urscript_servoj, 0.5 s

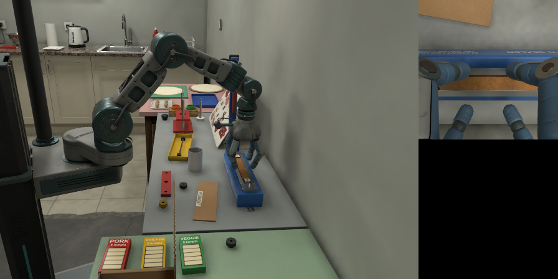R joints 66 -57 33 90 0 57 -33, 556 -219 95, 0 0 -100, 91 41 0, 70, tips 0 -45 157, 44 0 157, 0 44 157, -44 0 158. Torso joints 569. Base. Camera -41 -1092 608, 43 82 -39, 89 -45 3
servoj([1.1478, -0.9891, 0.5743, 1.5674, -0.0022, 1.0013, -0.5761])
rq_move(144)
set_thumb([0.000, -0.045, 0.157])
set_index([0.044, 0.000, 0.157])
set_middle([0.000, 0.044, 0.157])
set_ring([-0.044, 0.000, 0.158])
set_torso([0.569])
set_base([0.000, 0.000, 0.0000])

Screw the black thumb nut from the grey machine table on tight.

servoj([1.1390, -0.9776, 0.5413, 1.5541, -0.0025, 1.0494, -0.5782])
rq_move(139)
set_index([0.046, 0.000, 0.158])
set_middle([0.000, 0.046, 0.158])
set_ring([-0.046, 0.000, 0.158])
set_base([0.000, 0.000, 0.0001])
